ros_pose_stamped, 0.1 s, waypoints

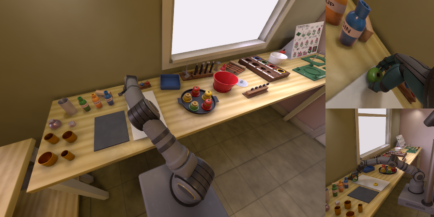R 674 129 30, 0 0 -100, 98 21 0, 39, tips 13 13 104, 20 64 105, 5 64 105. Base. Camera 13 131 613, 61 -24 -76, -36 -93 0
pose: {position: {x: 0.6736, y: 0.1293, z: 0.0301}, orientation: {x: 0.629, y: 0.777, z: -0.001, w: 0.002}}
gripper: {position: 0.0389}
thumb: {thumb_x: 0.0128, thumb_y: 0.0125, thumb_z: 0.1044}
index: {index_x: 0.0202, index_y: 0.0640, index_z: 0.1054}
middle: {middle_x: 0.0055, middle_y: 0.0640, middle_z: 0.1051}
base: {forward: 0.0000, left: 0.0000, turn_left: 0.000}

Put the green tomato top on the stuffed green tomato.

pose: {position: {x: 0.6530, y: 0.0963, z: 0.0736}, orientation: {x: 0.631, y: 0.776, z: -0.002, w: 0.002}}
gripper: {position: 0.0243}
thumb: {thumb_x: 0.0133, thumb_y: 0.0188, thumb_z: 0.1039}
index: {index_x: 0.0199, index_y: 0.0599, index_z: 0.1050}
middle: {middle_x: 0.0048, middle_y: 0.0606, middle_z: 0.1048}
base: {forward: -0.0002, left: -0.0004, turn_left: 0.001}
